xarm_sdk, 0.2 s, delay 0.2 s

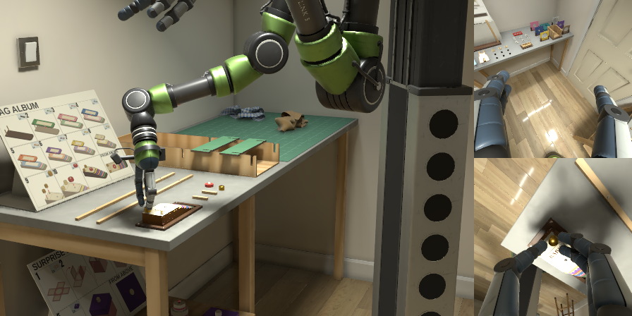R 518 -120 61, 1 -1 -100, 27 -96 1, 16, tips 0 -17 145, 12 16 146, -12 16 146. L 490 419 523, 76 31 -57, 38 -92 1, 126, tips 0 75 145, 12 -74 147, -12 -74 147. Base. Camera 447 1435 547, -9 -97 -24, -100 10 0
right.set_servo_cartesian([518.0, -120.1, 61.1, 179.4, -0.5, 15.4])
right.set_gripper_position(110)
right.move_thumb(0.0, -17.3, 145.2)
right.move_index(11.5, 16.0, 146.4)
right.move_middle(-11.5, 16.0, 146.4)
left.set_servo_cartesian([490.1, 418.7, 522.7, 178.6, -55.5, 23.6])
left.set_gripper_position(850)
left.move_thumb(0.0, 75.2, 145.4)
left.move_index(11.5, -74.1, 146.5)
left.move_middle(-11.5, -74.1, 146.5)
base.move(0.0, 0.0, 0.0)

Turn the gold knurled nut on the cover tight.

right.set_servo_cartesian([516.1, -121.7, 62.6, 179.6, -0.1, 77.3])
right.move_thumb(0.0, -17.4, 145.2)
right.move_index(11.5, 16.3, 146.4)
right.move_middle(-11.5, 15.9, 146.3)
left.set_servo_cartesian([489.5, 418.9, 522.8, 178.6, -55.5, 23.6])
base.move(0.1, 0.0, 0.0)
